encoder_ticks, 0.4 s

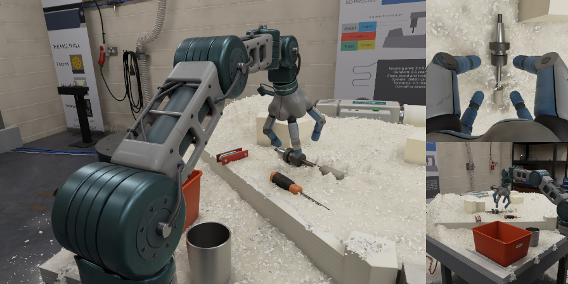R joints 51 -2 49 47 9 62 62, 540 -608 1002, 19 -33 -92, -51 -84 19, 80, tips 0 -50 158, 49 0 158, 0 49 158, -49 0 158. Torso joints 577. Camera -166 -138 1274, 91 -29 -31, -32 -95 -5
2625,2030,2604,2577,2148,2753,2753,80,0,-50,158,49,0,158,0,49,158,-49,0,158,577

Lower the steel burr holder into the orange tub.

2630,2033,2625,2572,2138,2730,2756,81,0,-50,158,50,0,158,0,50,158,-50,0,158,577
